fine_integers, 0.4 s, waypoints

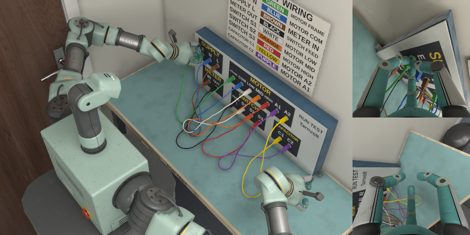R 484 -370 201, 64 -6 -76, -76 6 -64, 29, tips 0 -23 146, 20 12 146, -20 11 146. L 665 325 193, 83 -1 -56, 56 -2 83, 2, tips 0 4 141, 12 -4 144, -10 -4 144. Base. Camera -262 -752 1411, 40 54 -75, 78 -62 -3
48435,-37028,20099,-17475,19016,-6973,2932,0,-2257,14622,1968,1152,14646,-1954,1135,14613,66493,32471,19330,16468,16110,8656,226,0,388,14053,1207,-436,14414,-997,-381,14391,0,0,0

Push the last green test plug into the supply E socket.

48586,-37025,20023,-17483,19026,-6958,2926,0,-2278,14629,1973,1165,14641,-1890,1122,14620,66615,32493,19198,16454,16068,8703,0,0,-21,13739,203,24,13808,-64,124,13780,22,-3,-4
